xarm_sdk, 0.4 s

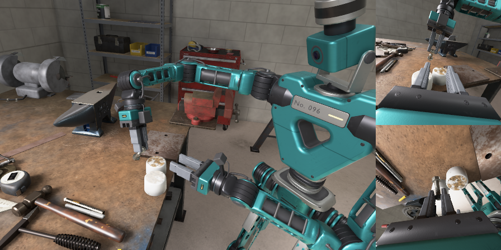R 509 -298 119, 4 36 -93, -89 -41 -20, 17. L 434 -191 100, 41 -91 3, -91 -41 -3, 40. Camera 737 263 518, -52 -72 -46, -83 56 6
right.set_servo_cartesian([508.7, -298.1, 118.7, -168.0, 18.0, -61.8])
right.set_gripper_position(155)
left.set_servo_cartesian([433.5, -191.0, 99.6, -44.8, -87.4, 159.3])
left.set_gripper_position(361)

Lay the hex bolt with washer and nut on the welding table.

right.set_servo_cartesian([534.5, -322.2, 99.5, -168.2, 1.9, -55.2])
right.set_gripper_position(3)
left.set_servo_cartesian([429.3, -181.2, 98.6, -44.5, -87.4, 159.0])
left.set_gripper_position(370)
